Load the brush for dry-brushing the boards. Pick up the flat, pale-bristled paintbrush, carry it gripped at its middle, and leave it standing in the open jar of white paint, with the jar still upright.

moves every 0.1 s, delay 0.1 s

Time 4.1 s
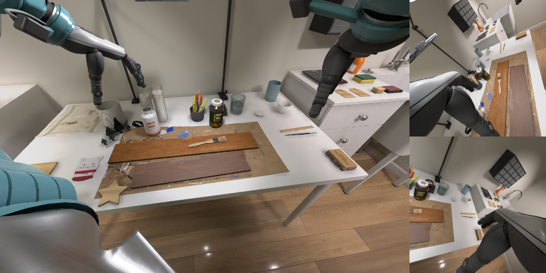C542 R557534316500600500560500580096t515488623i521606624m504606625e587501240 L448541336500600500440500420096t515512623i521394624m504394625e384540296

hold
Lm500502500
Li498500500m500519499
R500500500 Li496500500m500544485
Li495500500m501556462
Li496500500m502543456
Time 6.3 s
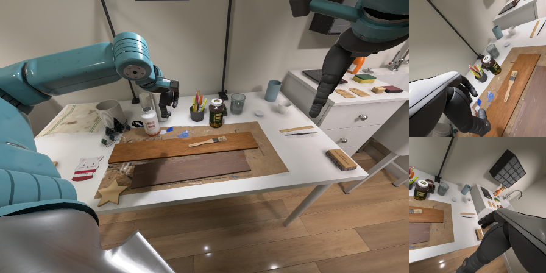C542 R556534316500600500560500580096t515488623i521606624m504606625e588501241 L473571358500600500483500401018t516477607i517431608m506456574e397534313

L531536526501481500500t500502500i500501500m500501500e548476530
L531535527501480499500t501497500m500500501e552477527
L530536525501481499500t501498499i500500501m500500501e559479524
L528539524501481500500t501492498i501506497m500499498e561484520
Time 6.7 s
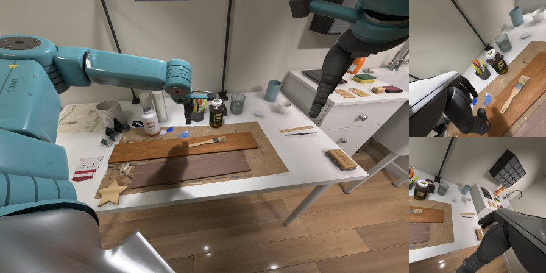C542 R557535316500600500560500580096t515488623i521606624m504606625e588501241 L486586369500600499510499401016t517477607i517433608m506457574e416523326

L525541522501484500500t500498500i500499500m500499500e560493517
L522545519500488500500m500500501
L517544515500493499500
L512541510
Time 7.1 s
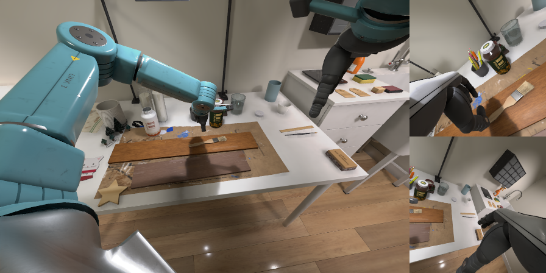C542 R556534316500600500560500580096t515488623i521606624m504606625e587501241 L496604378499600499530500405013t517473606i517433607m506456574e440521333

L507533505
L503525502
L501515501
hold
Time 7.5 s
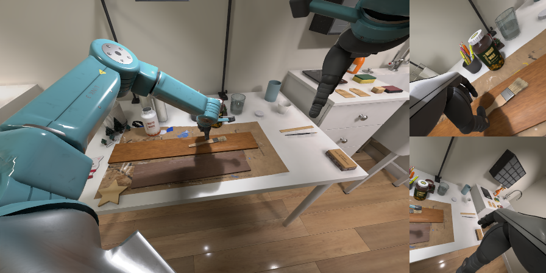C542 R557534316500600500560500580096t515488623i521606624m504606625e588501241 L499617380500600499531499405014t517474606i517433608m506457575e448528335

L500501500
hold
hold
L500508501502500495500
L500516502504500490500e493504500
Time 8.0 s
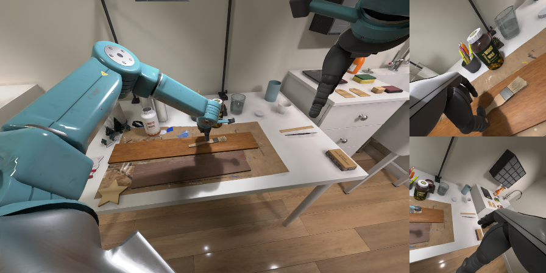C542 R557534316500600500560500580096t515488623i521606624m504606625e588501241 L499618380501600500531500405014t517474606i517433608m506457575e449529335

L500520501504501489500e498502500
L501519501504501490500e504500500
L501517500502500494500e509500500
L500514500e512500500
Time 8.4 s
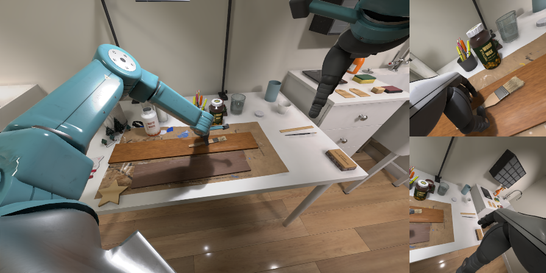C542 R557535317500600500560500580096t515488623i521606624m504606625e588501241 L499626381515599506531501405014t517474606i517433608m506457575e448531335

L500510501e511500500
L500506501e508500500
L500503500e504500500
Le501500500
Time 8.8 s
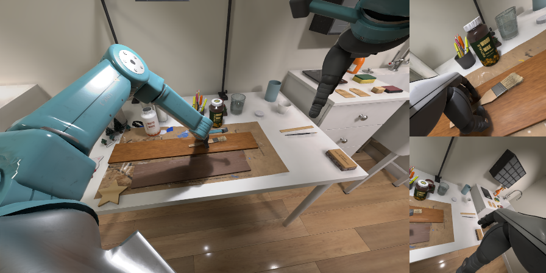C542 R557535316500600500560500580096t515488623i521606624m504606625e588501241 L500630381516599506531500405014t517474606i517433608m506457575e452531335

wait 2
Lt501495500i501505500
hold
Li500505500
Li500505500
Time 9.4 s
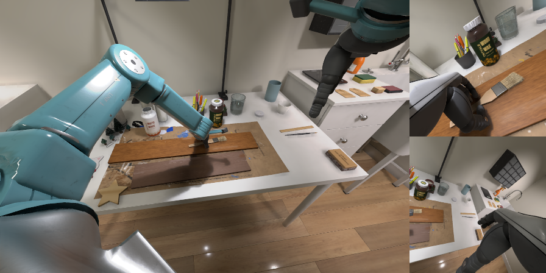C542 R557534316500600500560500580096t515488623i521606624m504606625e588501241 L499630381516599506531500405009t517471606i518436608m506457575e453531335

Lt500499500i500505500
Lt500499500i501505500
Lt500497500i501505500
Lt500496500i501505500
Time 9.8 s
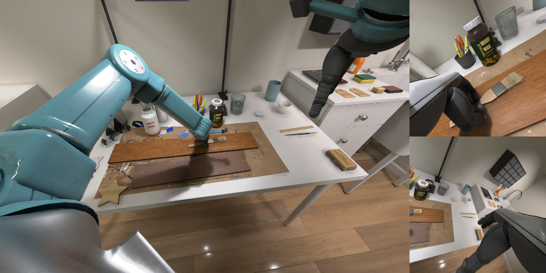C542 R557534316500600500560500580096t515488623i521606624m504606625e588501241 L499630381516599506531500405004t518468606i518441608m506457575e453531335

Lt500496500i500505500
Lt500501500i500505500
Lt500500499i500501499m500500499
Lt500497498i500503498m500500497
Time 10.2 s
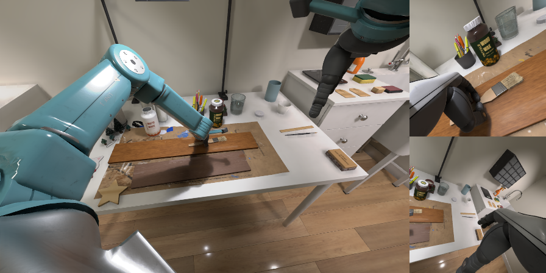C542 R557534316500600500560500580096t515488623i521606624m504606625e588501241 L499630381516599506531500405000t518465607i519447608m506457575e453531335

Lt501493497i501505497
Lm500500497
Lt500500501i500500501m500500502
Lt500498502
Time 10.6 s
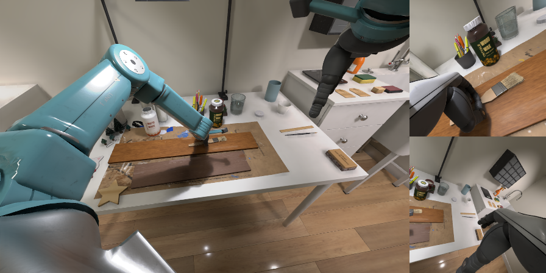C542 R557534316500600500560500580096t515488623i521606624m504606625e588501241 L499630381516599506531500405000t518462605i520450606m506457571e453531335

Lt500497501
Lt500496501
Lt500498500
Lt500499499i500503499m500500499
Lt500499499m500500497
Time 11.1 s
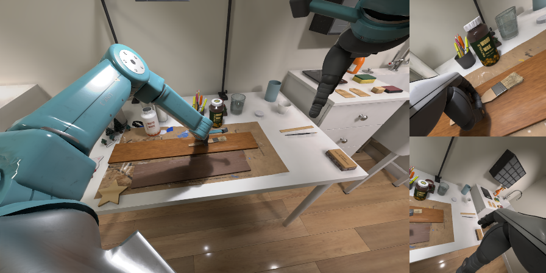C542 R557534316500600500560500580096t515488623i521606624m504606625e588501241 L499630381516599506531500405000t518460606i519448608m506457574e453530335

Lm500500498
L500499500t500502500i500498499
Lt500508500i499489500m500500501
L500499501499501501500t499511501i498485500m500500502
L501499501499502503500t499511501i498486500
L501499501499502502500t500508502i499492500
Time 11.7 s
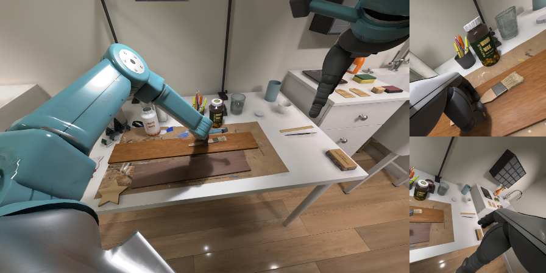C542 R557534316500600500560500580096t515488623i521606624m504606625e588501241 L499629381516599505530500405003t518467606i518440608m507457573e453530335

Lt500504499
Lt500501499m500500501
L500501500
L500503500
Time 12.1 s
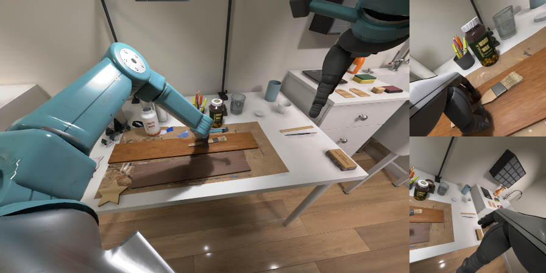C542 R557534316500600500560500580096t515488623i521606624m504606625e588501241 L499629381514599504529500404014t517474607i517433608m506457574e453530335

L500504500
L500504500e506501500
L501503500e506497499
Le505500500
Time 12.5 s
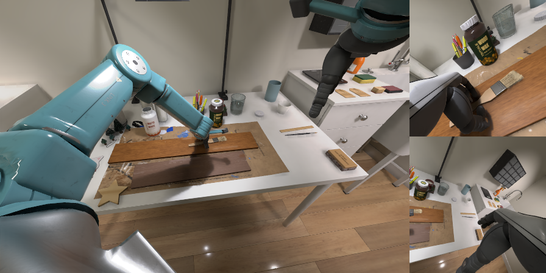C542 R557534316500600500560500580096t515488623i521606624m504606625e588501241 L499631381514599504529500404014t517473606i517433608m506457574e454530335

hold
hold
Lt500495500i500505500
hold
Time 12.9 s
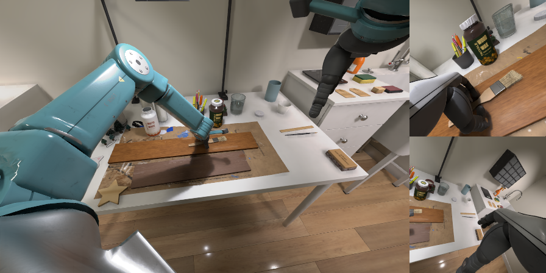C542 R557534316500600500560500580096t515488623i521606624m504606625e588501241 L500631381514599504529500404014t517473606i517433608m506457574e455530335

hold
Li501505500
Li501505500
Lt501499500i501505500
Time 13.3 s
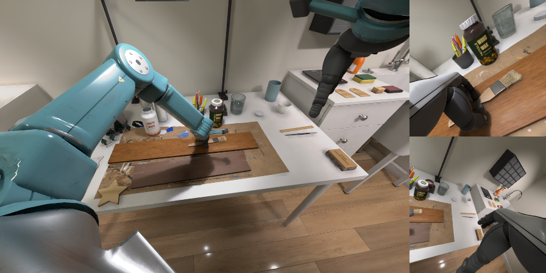C542 R557534316500600500560500580096t515488623i521606624m504606625e588501241 L500631381514599504529500404006t517468606i518439608m507457574e455530335

Lt501497500i500501500
Lt501500499i500501499m500500499
Lt500498498i500503498m500500497
Lt500496497i501505497
Lm500500497
Lt500495498i501506498m500500497
Lm500500497
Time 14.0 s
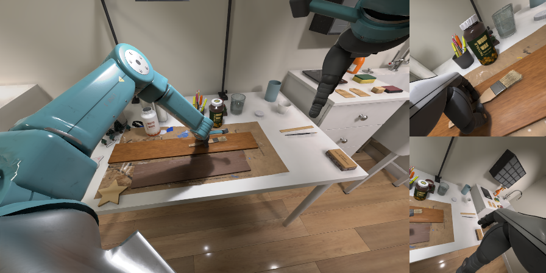C542 R557534316500600500560500580096t515488623i521606624m504606625e588501241 L500631381514599504529500404004t518467606i518441608m507457572e455530335

Lm500500497
Lm500500497
L500500500
L500498500i501506497m500500497
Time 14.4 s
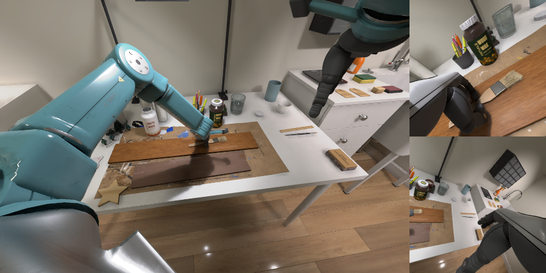C542 R557534316500600500560500580096t515488623i521606624m504606625e588501241 L500631381514599504529500404004t518467606i518441608m507456568e455530335

L500495500
L500491500m500500497
L499487500
L499481501500501502500e490490499
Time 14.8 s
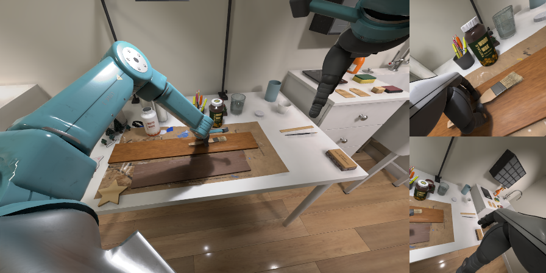C542 R557534316500600500560500580096t515488623i521606624m504606625e588501241 L500629381514599504529500404004t518467607i518441608m507456565e454529335

L498475501501502503500m500499499e486490499
L496468502502504507500e489482497
L493465502503506511500e494479496
L491467503505508514500e492482496
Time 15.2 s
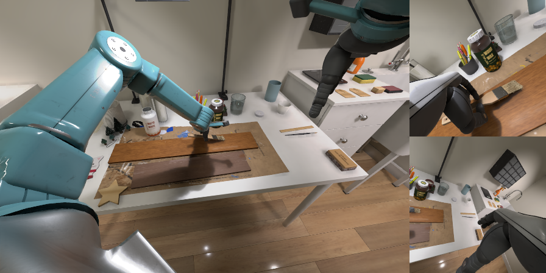C542 R557534316500600500560500580096t515488623i521606624m504606625e588501241 L498617382507600506524504403004t518467607i518441608m507456563e449521334

L490470504505509515500e494486497
L489473504505510516500e496489497
L489473504505510517500e494490497
L487474504505509516500e494491497
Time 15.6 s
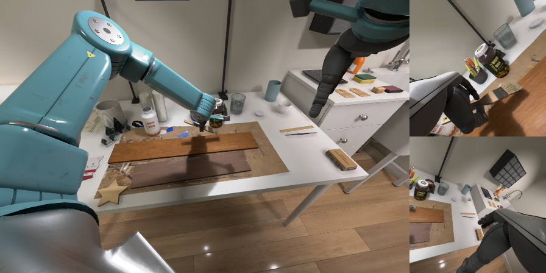C542 R557534316500600500560500580096t515488623i521606624m504606625e588501240 L493604383486598513509515401004t518467607i518441608m507456563e446515332

L486475505505509516500e491492497
L485476505505509516500e487494497
L484476505505510516500
L483477505506510516500
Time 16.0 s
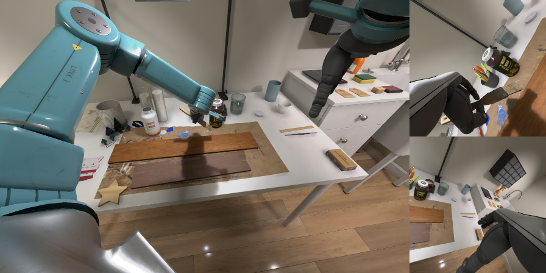C542 R557535317500600500560500580096t515488623i521606624m504606625e588501241 L487595385468592522494521402004t518467607i518441608m507456563e443513331

L483478506506509516500e489493496
L482479506505509516500e485498497
L481480506505509516500e484497496
L480481506505509516500e486492494
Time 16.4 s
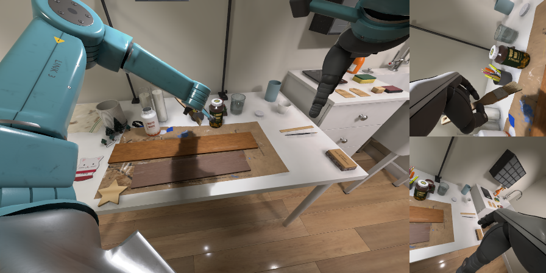C542 R557534317500600500560500580096t515488623i521606624m504606625e587501241 L479585388452581534475525406004t518467607i518441608m507456563e438510330

L479482506505509516500e487491493
L479482507505510516500
L477483506505510516500
L476484507506509516500
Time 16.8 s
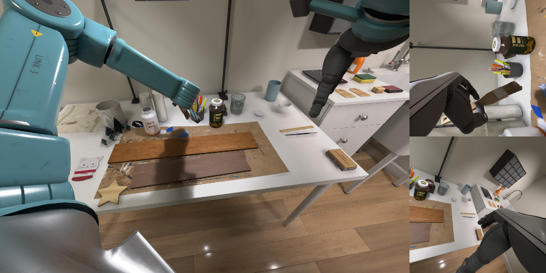C542 R556534316500600500560500580096t515488623i521606624m504606625e587501241 L469576391441565547456523413004t518467607i518441608m507456563e431507326

L476486507506509516500
L475488507505509516500
L474488508505509516500
L473490508505509516500e483496490
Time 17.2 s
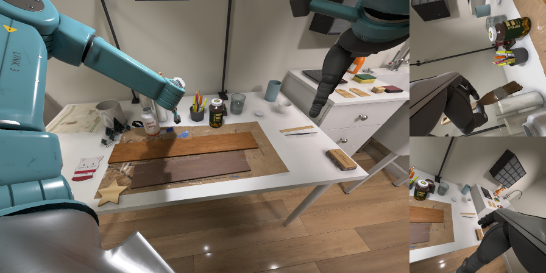C542 R556534316500600500560500580096t515488623i521606624m504606625e587501241 L459569394435546560440518422004t518467607i518441608m507456563e423505323

L472492509505509516500e484495489
L469494510506509516500e482497489
L466496510505509516500e481499488
L464498511504507512500e481500488
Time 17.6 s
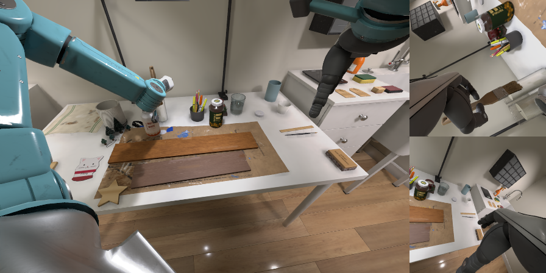C542 R557534316500600500560500580096t515488623i521606624m504606625e587501241 L447565399435526572427508432004t518467607i518441608m507456563e416503318

L465500511503504508500e484501490
L471501510501502504500e488503493
L479502507e492502495
L489501504500500500500t499496497i502507496e497501498
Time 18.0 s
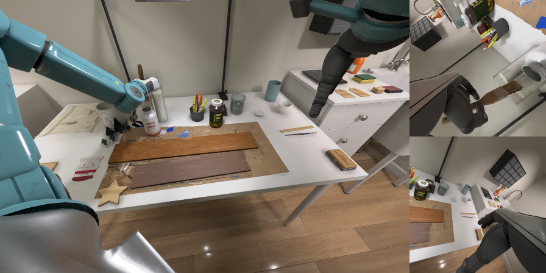C542 R557535316500600500560500580096t515488623i521606624m504606625e588501241 L433564403438514578422500438004t518467607i518441608m507456563e409504314

hold
hold
L500500500
hold
